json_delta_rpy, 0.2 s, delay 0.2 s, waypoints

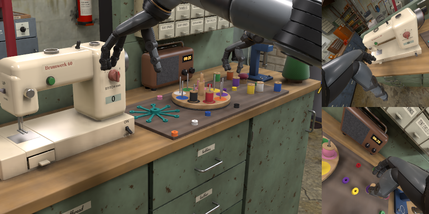R 591 -483 95, 0 -1 -100, 95 -32 1, 40, tips 16 19 123, 26 75 125, 6 75 125, -13 40 67. L 528 356 296, 0 0 -100, -98 -21 0, 96, tips 17 13 122, 29 -106 123, 6 -107 125, -18 -107 121. Camera -10 1158 538, 47 -81 -34, -86 -50 1

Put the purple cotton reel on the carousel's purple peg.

{"right": {"position": {"x": -8.7, "y": -20.8, "z": -16.9}, "rotation": {"roll": 0.0, "pitch": 0.0, "yaw": -2.0}, "thumb": {"thumb_x": 0.1, "thumb_y": -0.3, "thumb_z": 0.0}, "index": {"index_x": 0.4, "index_y": -1.1, "index_z": 0.0}, "middle": {"middle_x": 0.0, "middle_y": 0.3, "middle_z": 0.0}, "ring": {"ring_x": -0.2, "ring_y": 0.0, "ring_z": 0.1}}, "left": {"position": {"x": 1.1, "y": -0.4, "z": -0.8}, "rotation": {"roll": 0.3, "pitch": 0.0, "yaw": -0.6}}}
